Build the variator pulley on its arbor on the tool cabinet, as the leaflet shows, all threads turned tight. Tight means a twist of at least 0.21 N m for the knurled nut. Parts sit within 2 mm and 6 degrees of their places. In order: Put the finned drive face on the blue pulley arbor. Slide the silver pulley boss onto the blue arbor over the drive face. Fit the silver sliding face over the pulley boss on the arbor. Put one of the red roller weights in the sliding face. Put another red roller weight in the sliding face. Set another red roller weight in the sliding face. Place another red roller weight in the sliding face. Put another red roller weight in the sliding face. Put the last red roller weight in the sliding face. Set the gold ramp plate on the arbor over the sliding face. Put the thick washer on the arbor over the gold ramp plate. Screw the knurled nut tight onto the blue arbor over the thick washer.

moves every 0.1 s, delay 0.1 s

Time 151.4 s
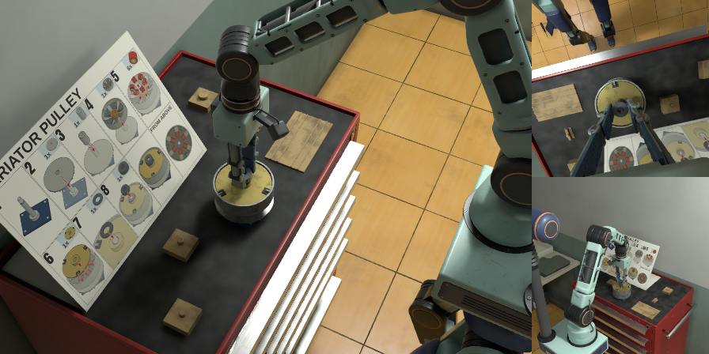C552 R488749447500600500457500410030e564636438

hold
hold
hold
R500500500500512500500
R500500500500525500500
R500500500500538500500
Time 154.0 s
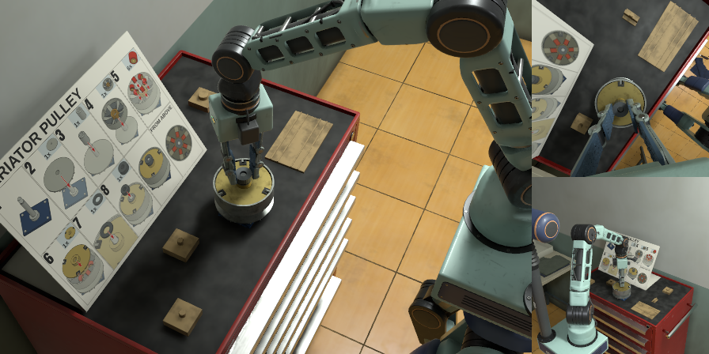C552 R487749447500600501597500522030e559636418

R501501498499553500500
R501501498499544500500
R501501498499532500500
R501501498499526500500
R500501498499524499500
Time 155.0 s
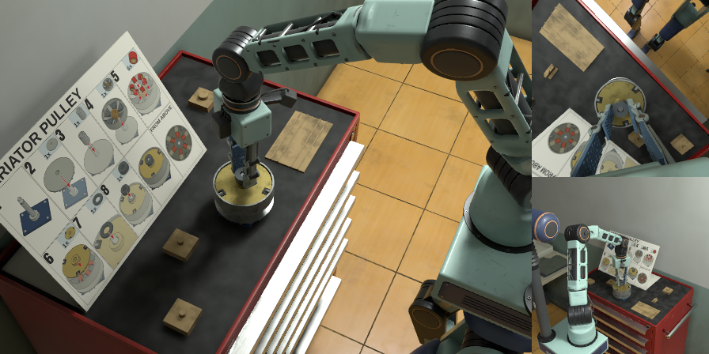C552 R488749447500600500549500413030e557638409

R500500500500493500500
hold
hold
hold
hold
R500500500500499499520
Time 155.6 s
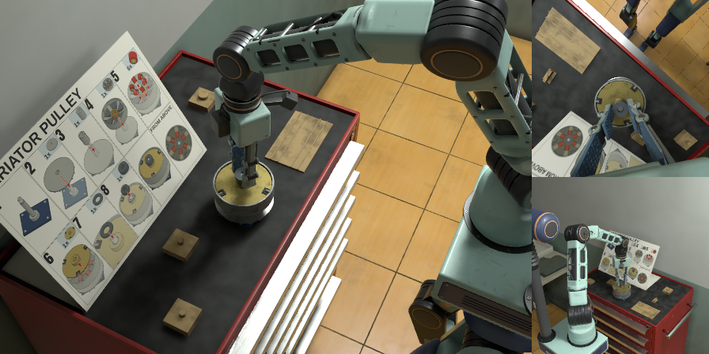C552 R488749447499600500546500411030e557638410

R500498500500498499530
R500490500500495500500
R501480500500492500500
R504470498500488500500
R507464496500485500520
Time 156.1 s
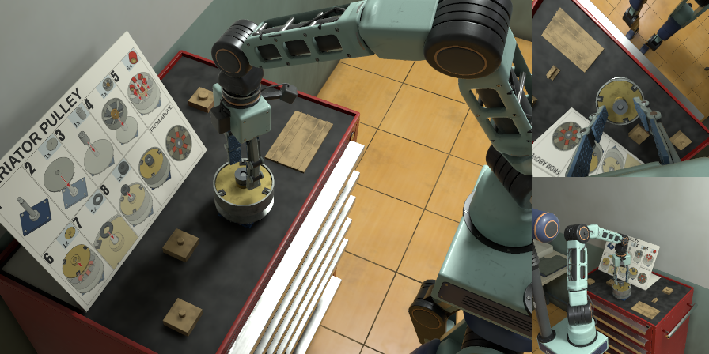C552 R488744447500600500552500415060e559637410

R516465492500484500500
R524470489500484500500
R528477487500486500500
R526483487500488499500
R519488490500491499500
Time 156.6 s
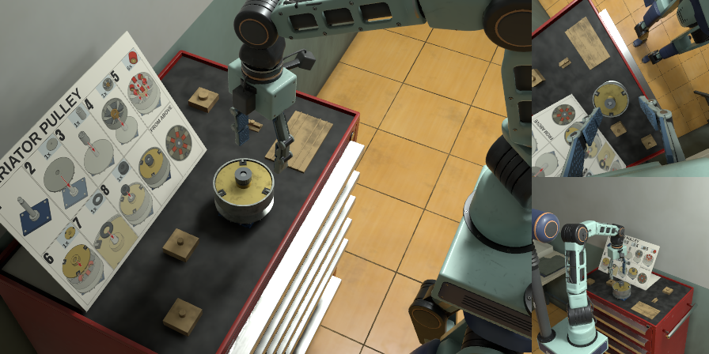C552 R497728442499600500574501433080e577629414

R512492494500494499500
R506497497
hold
hold
hold
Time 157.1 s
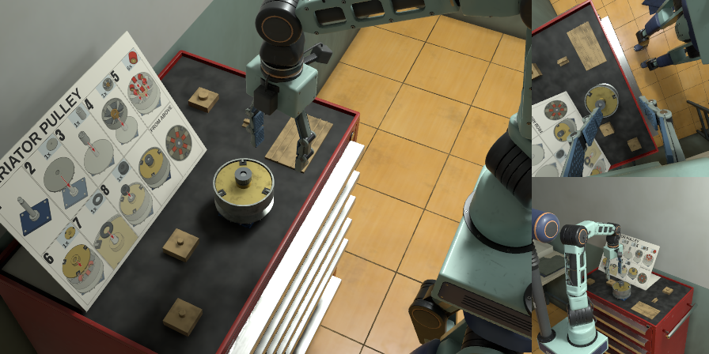C552 R503724439500600500580500440080e584627417

hold
hold
hold
hold
hold
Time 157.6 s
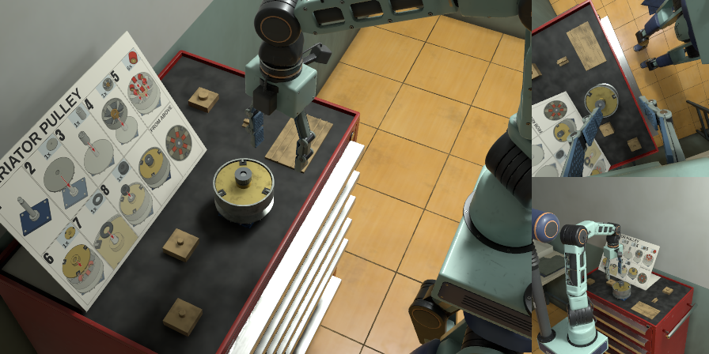C552 R503724439500600500580500440080e584627417

hold
hold
hold
